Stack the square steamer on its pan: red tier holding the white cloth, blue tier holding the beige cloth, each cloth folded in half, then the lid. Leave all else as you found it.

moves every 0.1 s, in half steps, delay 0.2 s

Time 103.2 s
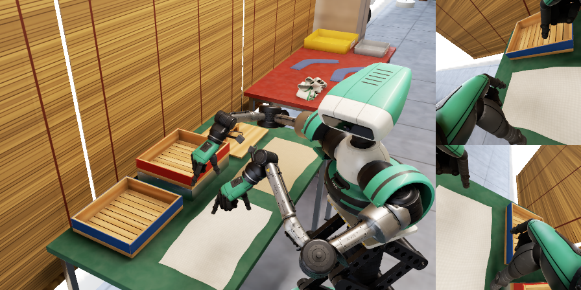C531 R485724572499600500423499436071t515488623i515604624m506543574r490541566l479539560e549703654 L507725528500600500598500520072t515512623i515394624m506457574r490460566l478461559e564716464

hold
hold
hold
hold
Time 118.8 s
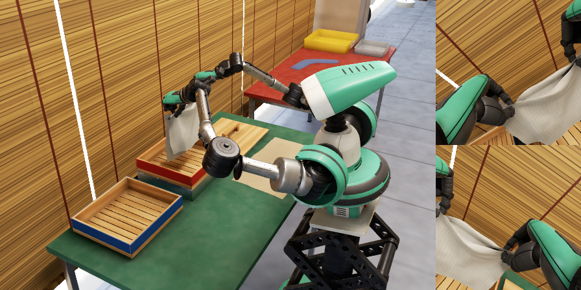C531 R471684662467594499413470540000t515539624i516553624m506545562r490543556l478542550e578690674 L451683627483594528579530447000t513460624i517446625m507455563r490457556l478459551e498668521

R432532550506504514500t502514495i503487495 L432530550511500513500t504483493i503518492e498526553
R441546542504502514500t502517493i503484493 L439546541509498511500t504481492i504520491e497534547
R447556535505502512500t502519493i503482492 L447556533508498508500t504479491i504522490e499532541
R455564527t502521491i503480490 L455564527505500505500e502530538
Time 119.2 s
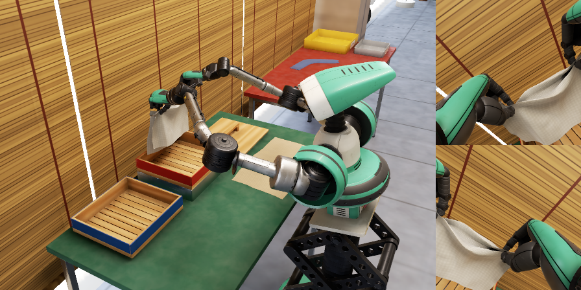C531 R455689674457590505418459541000t516539624i518553625m506545563r490543556l478542550e573693670 L435689638475590535576541449000t513459624i516446625m507455563r490457556l478459551e498673533

R470566517i504480491 L470566519e501532527
R487568509500500500500 L487568509500500500500
R512560493497500495500t502518493i503483493 L512562493497500495500t503482493i502519492
R535552479494500490500t501512496i502490496m500500499 L535552479494500492500t502488496i501512495
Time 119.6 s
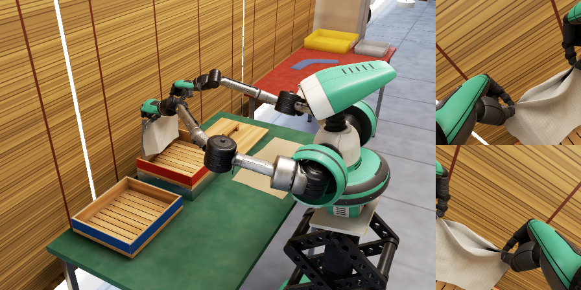C531 R447703679454589506420456540000t515539624i517553625m506545563r490543556l478542550e570698667 L426703643472589537575544451000t514459624i517446625m507455563r490457556l478459551e498680539

R547548474493498488500t501511496 L547546472491502489500t502489496
R547546472494498486500t500513495i499488495 L549548472491502487500t502487495i499513494
R547548474494498484500t501516494i501486494e530516521 L547550472491502487500t504485494i502516493e495504467
R545550473494498484500t502518493i503484493 L545550471489502487500t504483493i503518492
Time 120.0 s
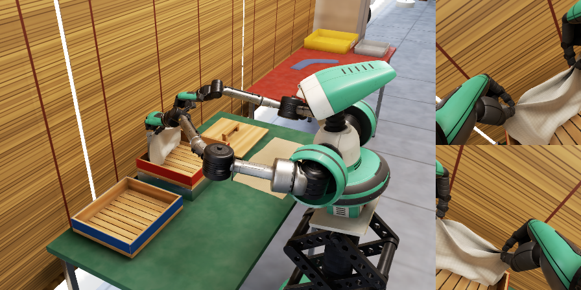C531 R455715675461592502417463541000t515539624i517553625m507545562r490543556l478542550e576704671 L434714639478592532577537448000t513459624i517446625m507455563r490457556l478459551e496683531

R547550474494496484500t503520492i504482492 L547548474490504485500t505480492i504520491
R547548474494496486500t503522491i504480490 L549548474490504485500t505478491i503522490
R547548474494498486500 L547548472489502487500
R547548474494498484500 L547550474489502487500
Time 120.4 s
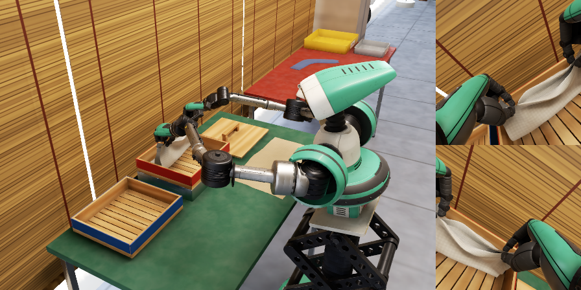C531 R465726669471596498412474541000t515539624i516553625m507545562r490543556l478542550e583708675 L444726633488596526579525445000t513459624i518446625m507455563r490457556l478459551e495684524

R545548473492498483500 L545550473491502487500t505478491e499506481
R545550473492498483500 L545548473491502487500t505481493i504519492e499504481
R544548475494498486500 L547548474489502487500t504488496i502512495e500508485
R544548475494496486500t502519493i503483493 L545548473489502487500t504490497i502510496e500510485
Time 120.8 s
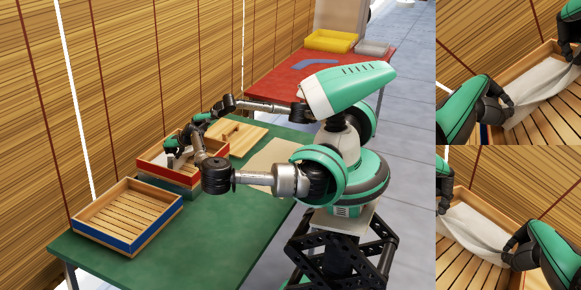C531 R475736663482598493410486541000t515539624i517553625m507545562r490543556l478542550e588712677 L454737627497598520580514442000t512459624i516446625m507455563r490457556l478459551e495686520

R537538479495498488500t502516494i503485494 L537536479493502490500
R528530483496498491500t501509497i501491497 L528530483494502492500i502511496
R515514492t500510497 L515514492
L505504497
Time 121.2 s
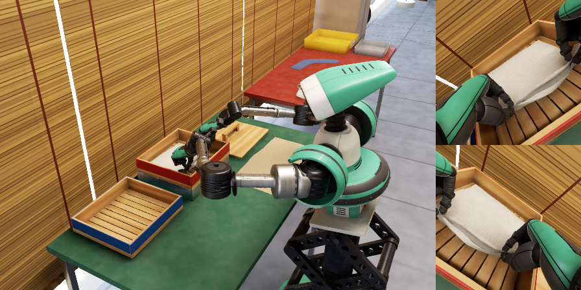C531 R484746657491599489408496540000t516539624i519553625m507545562r490543556l478542550e592715678 L464746622505599513580504440000t512459624i517446626m507455563r490457556l478459551e495688517

R500500500499500498500
hold
R500498500500500500500i501490496
R500498500
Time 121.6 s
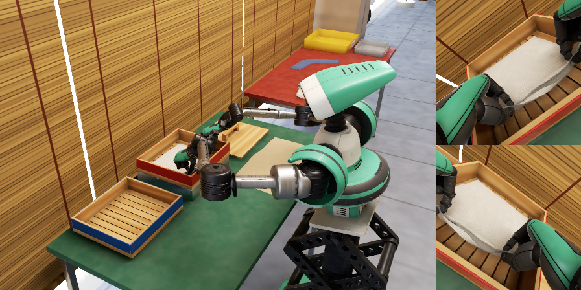C531 R485747657493599488408499539000t515539624i517553625m507545562r490543556l478542550e592716678 L465747621507599512580502440000t512459624i517446626m507455563r490457556l478459551e495688516

hold
hold
L502498501
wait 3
L500500500
hold
Rm500500501
Rt501505498i501496498m500500502r500499502l500499501 L502498501t503496498i500505498m500500502r500501502l501500501
R500496500t501493500i500508500m500499504r500499504l501498505 Lt503509500i499493500m500502506r500504504l501502503
Rt501484500i499517500m500499509r500498508l501498507 L500496500t503518501i499484500m500501507r500502508l501502507
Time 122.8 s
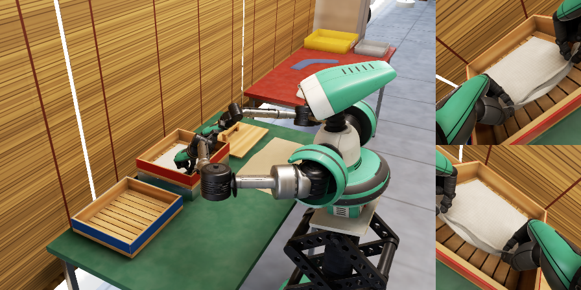C531 R485747657493599488408498539000t514539624i516553625m507545563r490543556l478542550e592716678 L465747621507599512580502440000t512459624i517446626m507455563r490457556l478459551e495688517

R502496499t500481500i498519500m500499505r500499505l501499505 L501496498t502519501i499481500m500501508r500501505l500501504
Rt500487500i499512500m500500503 L501496498t500512500i499487500r500500503l500500503
R502496499t500495500m500500502r500500502l500500502 L502496501i499495500r500500502l500500502
Rm500500505 L502496501t500501500m499500502
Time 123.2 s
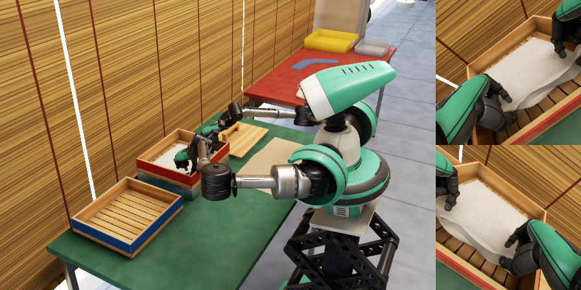C531 R486747657493599488408498539018t515524624i515570625m507544570r490541563l479540557e592715678 L465747621507599512580502440018t515476625i515430625m507457572r490460563l478460557e495688516

R500494500r500500502 L500494500r500500502
R500478500r500500502l500500501 L500478500r500500502l501500501
R500458500e492478506 L498458499499500498500
R500432500501500498500r500499501 L498434499
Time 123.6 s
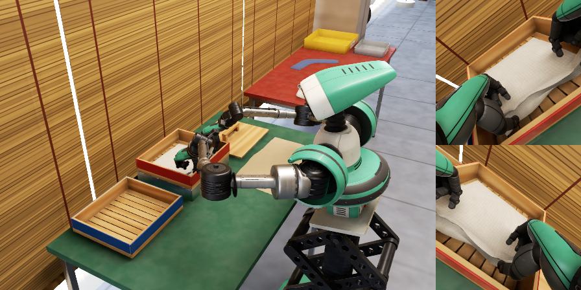C531 R486746657493599488408498539021t515521624i515572625m507544574r490541565l478540559e592715678 L465745621507599512580502440022t515479624i515427625m506457574r490460565l478461559e495687516

R498416499501498498500t500501500i500499500l501499501 L497418497496502499500t500499500i500501500e502466499
R490424493507488498500t500505500i500496500m500500499l501499500 L485424487495510505500i500502500e504464493
R481448486515480498500t500501500i499500500 L474448474490520512500
R474472482521474500500t500506499i500495499 L466474466487526517500i500501500
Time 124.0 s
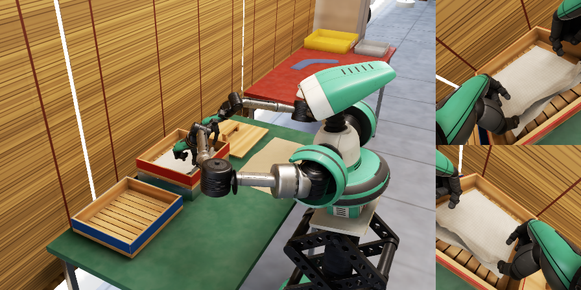C531 R485731657494599489407498538021t515522624i515572625m507544575r490540566l479539560e588708679 L464731621507599511579501439021t515478625i515427626m506457574r490460566l479461559e496681516

R474490480523470500500t500498500i500501500 L463492463488528520500
R474498480523470500500m500500501 L463500463488530520500
R474500482523470500500 L465500461488530520500
R474500482525470501500 L465500461488528520500
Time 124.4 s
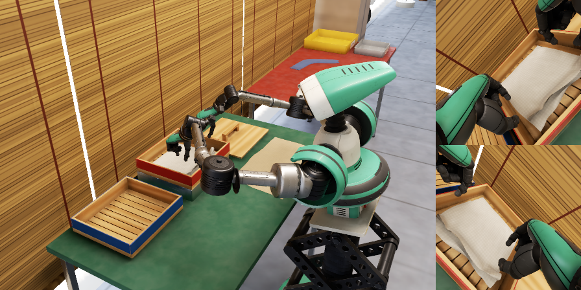C531 R480726653496600503402495518017t515525624i515569625m507544574r490540566l479539559e582704676 L456726613496600502565504424021t515478625i515428626m506457574r490460566l479461559e496680510

R474500480525470501500 L465500461488528520500
R476502481522470502500 L463500461488528520500
R476502481522470502500 L463500461488530520500e504502476
R476500481523470500500 L463502461488530520500e507498475
